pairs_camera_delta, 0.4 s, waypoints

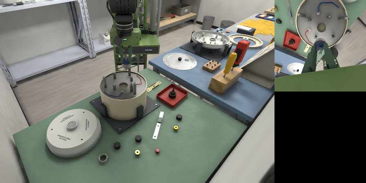R -47 -128 706, 0 75 66, -100 -1 1, 22. Base. Camera 585, 0 -75 -66

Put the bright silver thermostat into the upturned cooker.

position x=-15 y=+59 z=+5 rotation rx=-0.2 ry=-0.1 rz=+0.3 grip=-12 | base forward=+0 left=+0 turn_left=-0.1
